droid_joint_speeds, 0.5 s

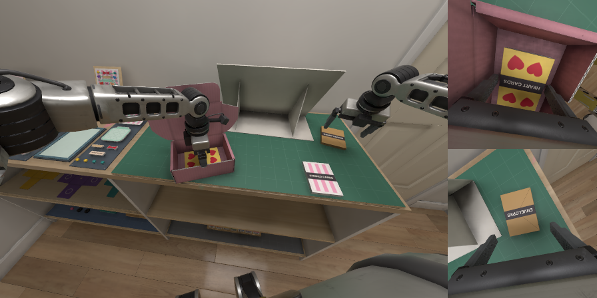R joints 81 84 -84 88 75 -72 45, 444 -559 95, 27 -21 -94, -63 -78 -1, 110. L joints 95 3 -110 72 100 -73 -24, 479 -29 42, 2 0 -100, -100 1 -2, 97. Torso joints 419. Base. Head -14 45. Camera 119 -19 434, 69 -17 -71, -24 -97 0

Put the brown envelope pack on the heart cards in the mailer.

[0.00, 0.00, 0.00, 0.00, 0.00, 0.00, 0.00, 0.00, 0.32, 0.33, 0.11, 0.36, 0.14, -0.18, 0.34, 0.12, -0.001, 0.000, 0.000, 0.000, 0.00, 0.00]
